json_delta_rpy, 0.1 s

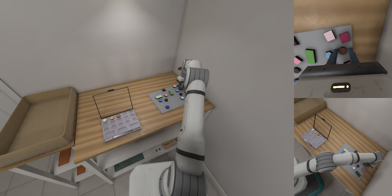R 727 -239 823, 1 1 -100, 31 -95 0, 37. Base. Camera 6 142 1408, 72 -7 -69, -9 -100 0

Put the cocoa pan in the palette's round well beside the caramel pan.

{"arm": {"grip": 0.22}}
